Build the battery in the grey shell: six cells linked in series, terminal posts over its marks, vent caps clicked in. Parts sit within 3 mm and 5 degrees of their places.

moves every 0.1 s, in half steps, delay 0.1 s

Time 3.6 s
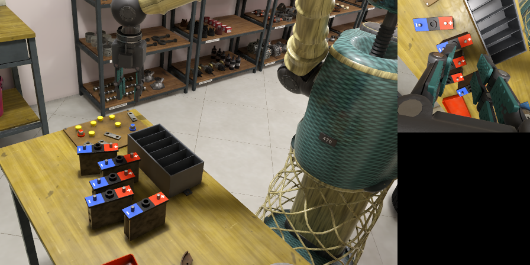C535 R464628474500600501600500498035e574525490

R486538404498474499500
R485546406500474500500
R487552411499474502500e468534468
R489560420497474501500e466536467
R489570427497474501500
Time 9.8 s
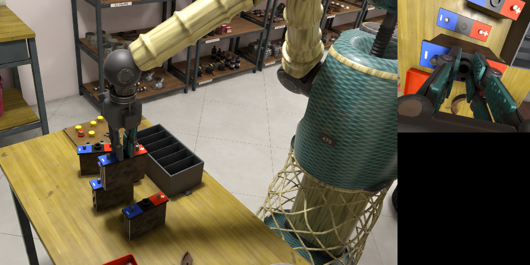C535 R473649450500600499582501557019e568530486

R590482564501494498500e565452540
R589486565500494500500e566456543
R589490565500494500500e566462543
R589490565501494498500e565464544
R587494562501494498500e558468543
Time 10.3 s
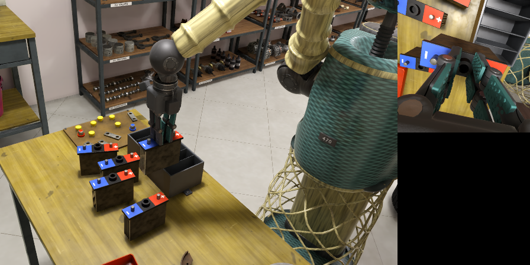C535 R494648466500600500579500561019e586518498

R580502558500494500500e550474541
R558510540e532486528
R533512523e509496512
R511506509e501502503
R503498502e500502500
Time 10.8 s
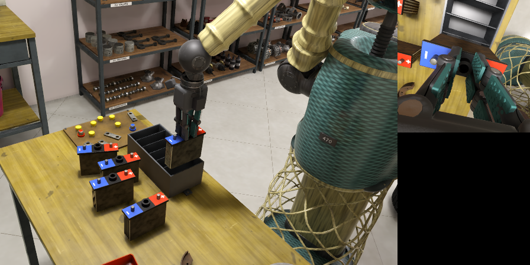C535 R507652476500600500577500563019e593514504

Re498500499
hold
hold
hold
R503498499
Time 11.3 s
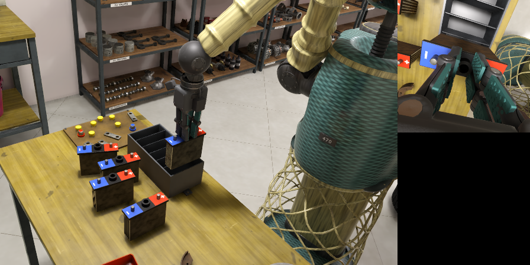C535 R507653476500600500577500563019e593514503

R503506499
R503512499
R500514500
R502516501e483508493
R503520499e483510490
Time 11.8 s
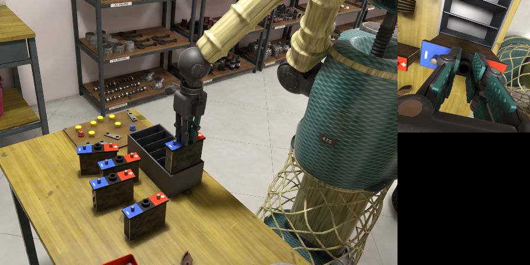C535 R507658476500600500577500563019e589516502

R503532499e473514487
R502544501e465516484
R502548501e459518483
R502548501e458520485
R502540501e461520487
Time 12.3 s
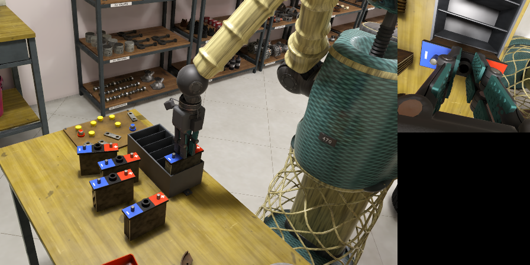C535 R507672476500600500578500563019e579520498

R502530501e469518489
R503520499e477512491
R503510499e487510495
R502500501e497506498
Re497504498
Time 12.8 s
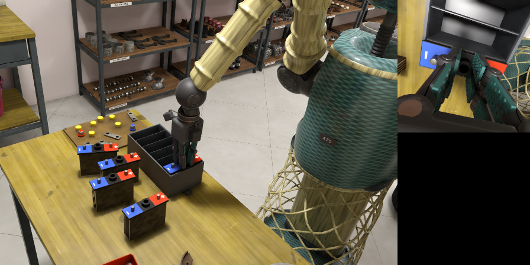C535 R507679476500600500578500563019e573522496

hold
hold
R500492500
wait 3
R503500499500500500510
R503500499500500500506
hold
R500500500
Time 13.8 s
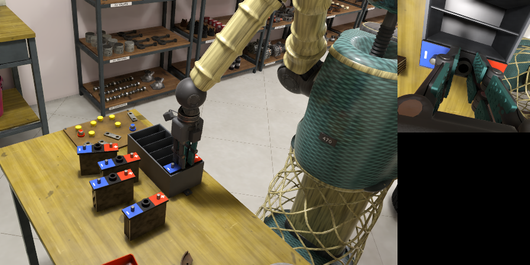C535 R507679476500600500577500563025e573522496

hold
hold
hold
R502470501
R503444495
R518446464500510500500
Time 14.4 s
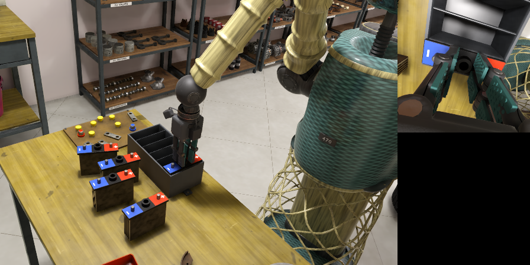C535 R507673475500600500578500563025e578520498

R532464428500520500500e552498482
R539482405501524498500e530500488
R539492400500524500500e511502493
R540496403498526499500e501504494
R541498401498526499500e495506493
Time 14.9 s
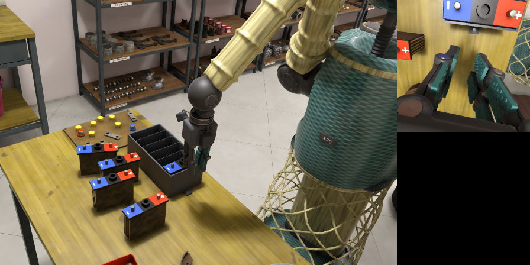C535 R517667452500600500589500545025e586520494

R541500401500526500500e490508490
R541500401500526500500e486510488
R541498401498526499500e483510486
R541500401498526499500e479514484
R541500401498526499500e477516480
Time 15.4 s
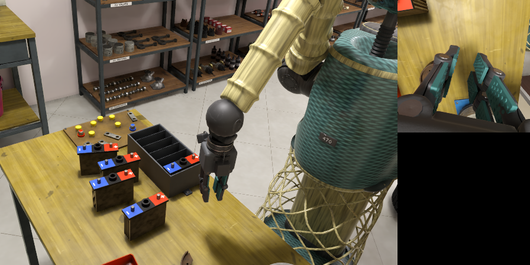C535 R529667425500600500598500521025e584524489

R541500401498524499500e475520479
R541500401498524499500e473522475
R541502401498526499500e472526472
R541502401497526501500e470530469
R543502402497526501500e468534468
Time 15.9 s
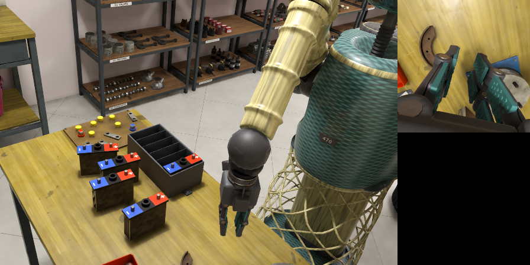C535 R540667398500600500600500497025e578531481

R542502404498526499500e467538465
R540502403500526500500e466542462
R541504401500526500500e466548459
R543504402498526499500e467552458
R544504401497526501500e466558455
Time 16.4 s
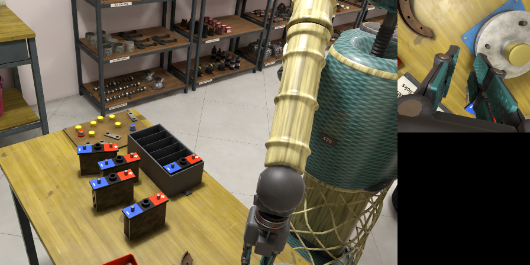C535 R552667371500600501596500473025e569543469

R543506402497524501500e470564452
R543508402498524499500e472572449
R543510402498526499500e475580447
R540512403497526501500e481586445
R538514414497522501500e486588448
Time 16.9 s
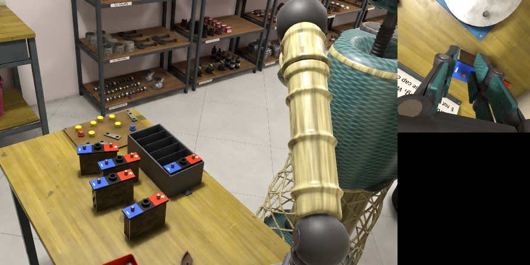C535 R563669344500600500587500450025e563564455

R530518436497518501500e496570459
R517520463498512499500e499546474
R507510483e495522488
Re497506498
hold
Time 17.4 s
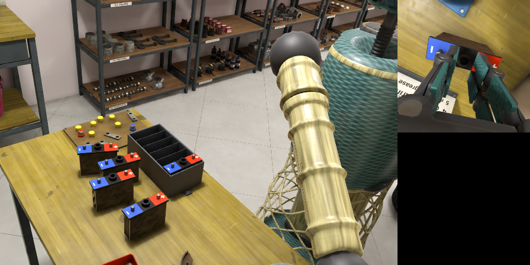C535 R567672334501600500581499442025e562576448

hold
R502516501499500502510
R502534501
R502536501
R500526500
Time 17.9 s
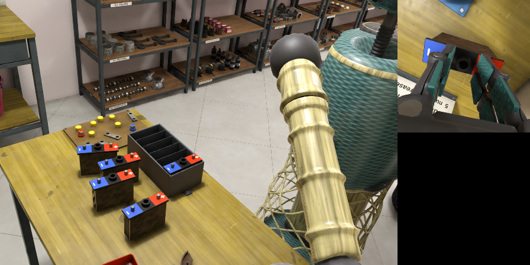C535 R567678334500600499582499442035e562578447

R500512500
hold
hold
R500500500500500500465
hold
hold
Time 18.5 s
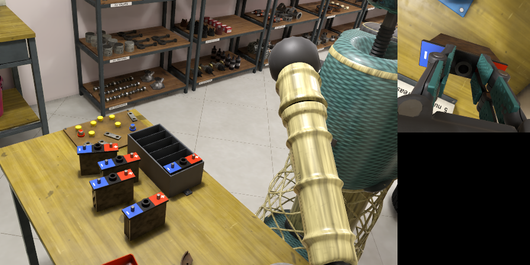C535 R567679334500600499582499442019e562578447

hold
hold
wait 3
R500474500
R502444501
R500402500500502500500e503462518
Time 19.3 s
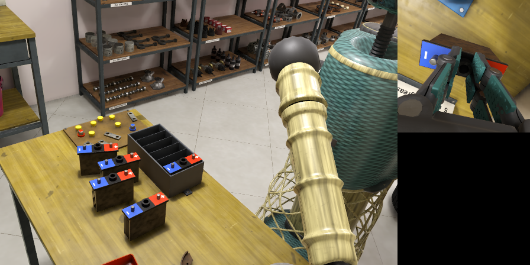C535 R567678334501600500582500442019e562576448

R498372508500506500500e501450526
R483384534497516501500
R470410564497528501500
R459434587499534502500
R457448595500534500500
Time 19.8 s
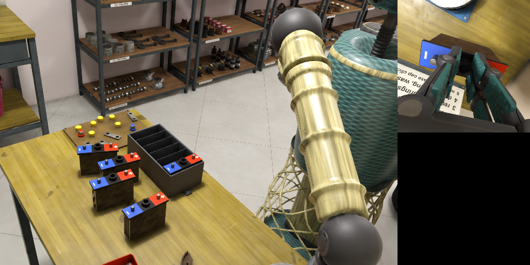C535 R563654344501600499572499431019e560557461

R456460599500534500500e473424579
R455466601502534501500
R454468600502532501500
R455470601500532500500
R457474602500534500500
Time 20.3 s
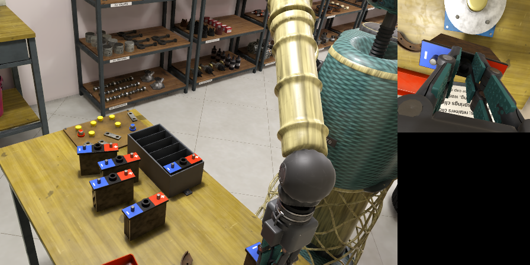C535 R551648370500600499547499412019e555538482

R454476603502534501500e491448576
R454478603502534501500
R455480601500534500500
R457482602500534500500
R457482602500532500500e502464573
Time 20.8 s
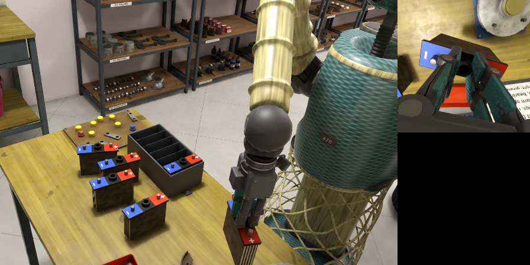C535 R538645400500600499513499401019e554526503

R458484600502532501500e500468572
R455484601502534501500
R455484601500534500500
R458484600500534500500
R458486600502532501500e510476563
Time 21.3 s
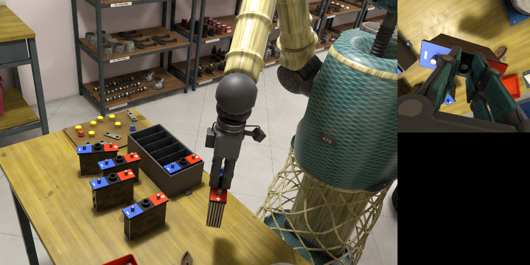C535 R526644428501600499482499402019e556517522

R458488600502532501500e509480565
R458488600500532500500e511482562
R457488602500534500500e513484561
R455486601500534500500e514486559
R459490599502532501500e515488555
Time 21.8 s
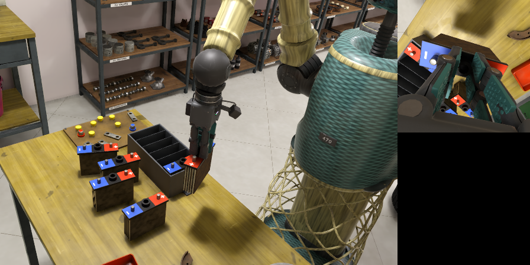C535 R515644452500600499455499411019e558512539

R459492599502532501500e514490552
R459494599500534500500e511492548
R458498596500534500500e510494543
R463506587500530500500e505498531
R478518554502522501500e499504506
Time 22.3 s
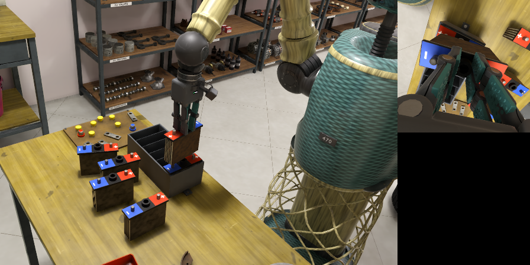C535 R503646479501600499429500429019e560510551

R493526519502514501500
R500516500
R502498497500502500500
hold
hold
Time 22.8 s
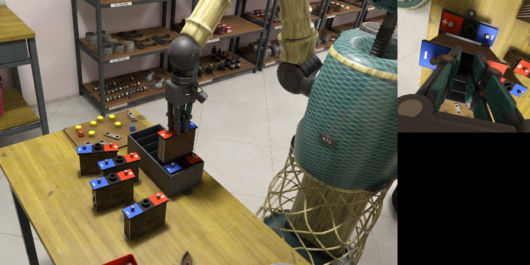C535 R501652484501600499423500436019e558511549

hold
hold
hold
R504488498
R504488498
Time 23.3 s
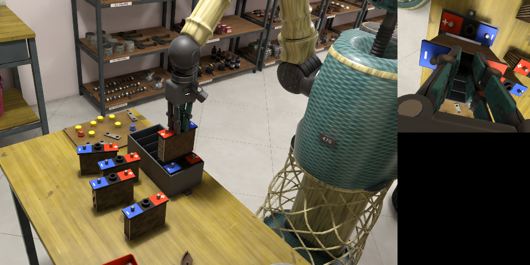C535 R501652483500600499423500436019e559511549

hold
hold
R502498501
R503506499
R503510499
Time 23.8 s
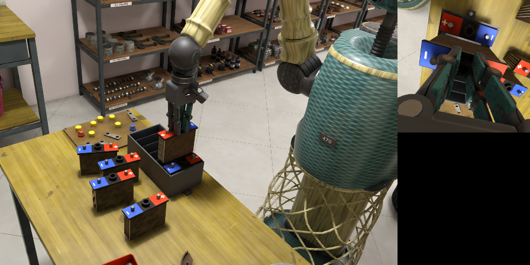C535 R501654483500600499423499436019e558511548

R503510499
R502512501
R500516500
R502528501
R503540499e472518472
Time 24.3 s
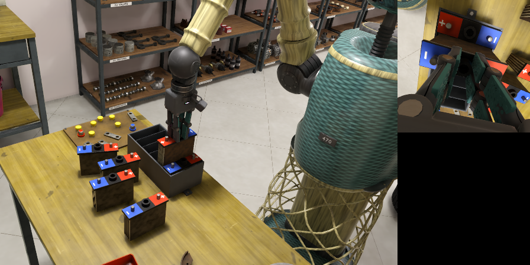C535 R501662483500600499423500436019e554514543

R503546499e470520469
R502546501e470522469
R502540501e472522472
R502532501e477520475
R502518501e485514482
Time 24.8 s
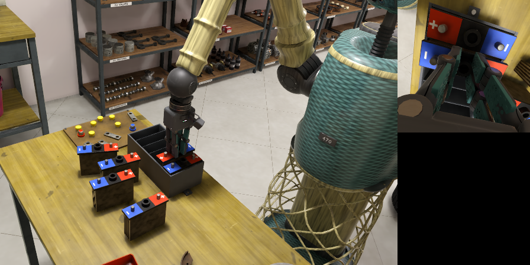C535 R501678483501600499423500436019e545519534

R503506499e492510491
R503496499e497506498
Re498504499
hold
hold
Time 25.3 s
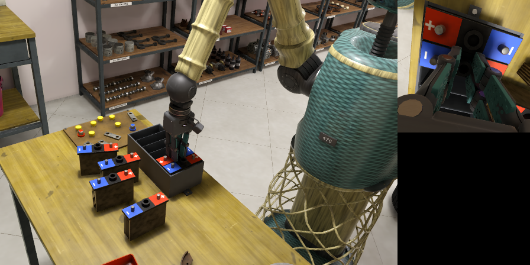C535 R501679483501600499423500436019e544520533

R500490500
hold
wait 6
R503498499500500500510
R503498499500500500506
hold
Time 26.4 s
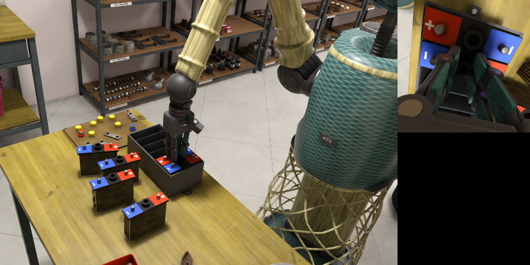C535 R501678483501600499423500436027e544520533

hold
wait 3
R500500500
R499500502
hold
hold
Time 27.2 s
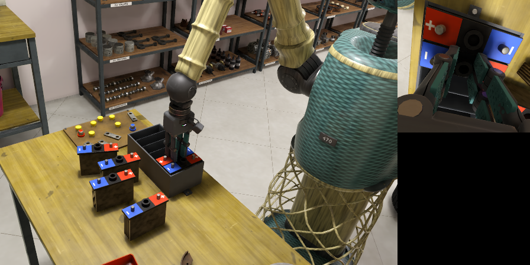C535 R501679483501600499423500436025e544520533

R502496501
R502474501
R498448496
R476440482501502503500
R449448464502504501500e500500504
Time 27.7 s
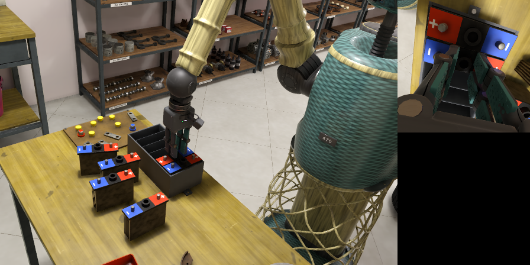C535 R500671483500600499423499436025e549517536

R429472447501506498500
R417492443500506500500
R415500439500506500500
R418500439499506502500e450538462
R415500439499506502500e449542464
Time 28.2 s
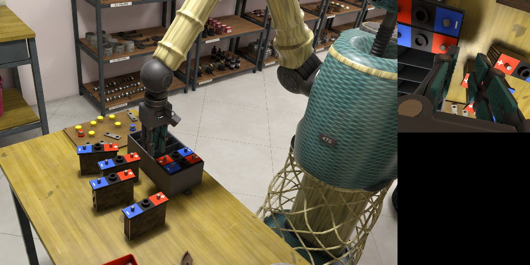C535 R479666468501600500419500441025e538524528

R416504442499506502500e452544459
R420514442499506502500
R431524448499504502500
R455530467499504502500
R477530484
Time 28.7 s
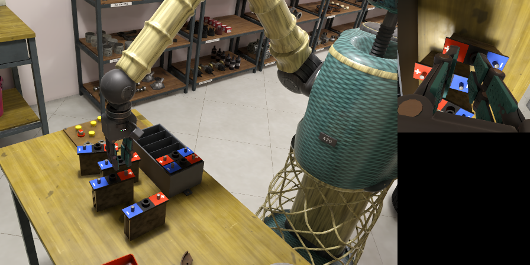C535 R457670453501600500416500446025e526537517

R494518494
hold
hold
hold
R502516501500500500510
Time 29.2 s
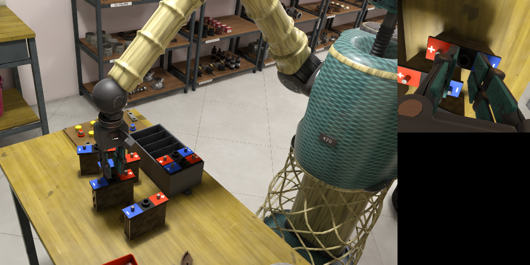C535 R457673452500600499416499446025e525538515

R502532501
R500534500
R500526500
R503512499
hold
